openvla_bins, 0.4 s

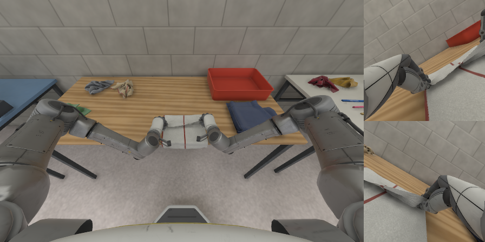R 127 6 785, -14 11 98, -1 -99 11, 0, tips 18 47 134, 26 57 136, 8 51 135, -11 51 131. L -106 24 765, 14 11 98, -2 99 -11, 0, tips 17 -44 134, 26 -54 136, 4 -50 135, -12 -51 131. Base. Head 0 49. Camera 623, 0 -66 -75

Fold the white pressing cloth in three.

128 129 126 128 128 128 0 126 112 137 131 140 133 129 138 131 128 135 129 128 127 126 128 128 128 1 125 144 136 131 116 133 129 118 131 128 124 128 128 128 128 128 128
